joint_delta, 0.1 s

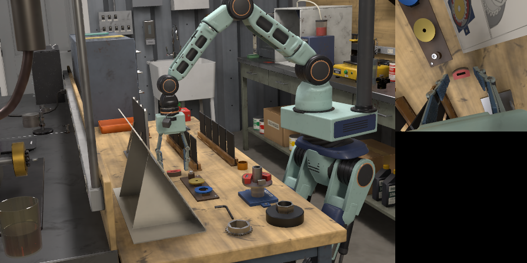R joints 17 45 3 94 1 41 -87, 547 -126 875, 1 4 -100, 94 -33 0, 72. Torso joints 391. Base. Camera 1286 1398 1419, -47 -85 -24, -87 49 -5

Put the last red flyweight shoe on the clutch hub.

R500509500501499489500500 B500500500
